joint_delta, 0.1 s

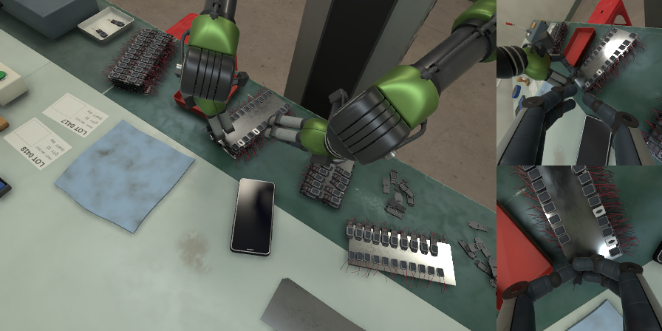R joints -26 -9 73 -12 -102 -37, 247 -131 29, -18 14 -97, 49 87 3, 0, tips 0 -11 128, 12 1 126, -12 12 132. L joints -18 -17 89 20 -91 -59, 255 8 121, -11 -79 -60, -47 57 -67, 7, tips 0 13 146, 12 -11 146, -12 -12 146. Torso joints 818. Camera 637 151 621, -49 -25 -84, -56 82 9

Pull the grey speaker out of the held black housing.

R501498509499493498500t500508495i500500500m500488493 L499500501502500505499t500500500i500500500m500500500
